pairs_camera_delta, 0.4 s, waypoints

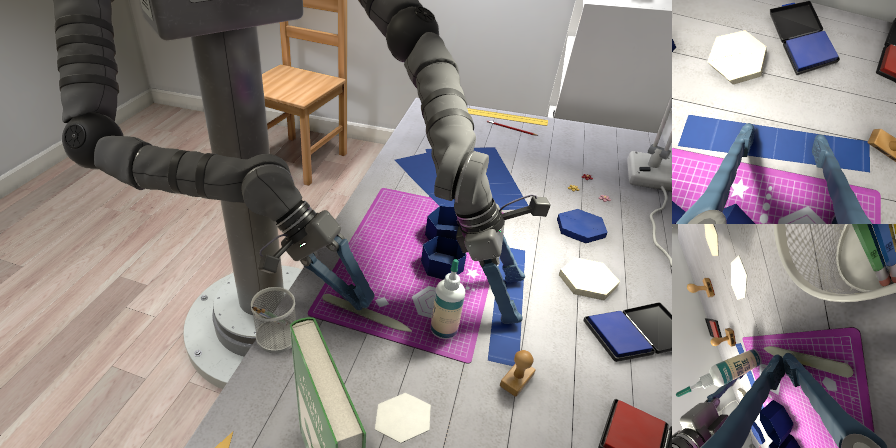R 45 127 869, 63 76 16, -61 36 70, 0. L 307 122 895, 46 79 42, -32 58 -75, 89. Camera 667, -1 -79 -61

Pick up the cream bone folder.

R: position x=+0 y=+10 z=+8 grip=+1 | L: position x=+0 y=+0 z=+0 grip=-10
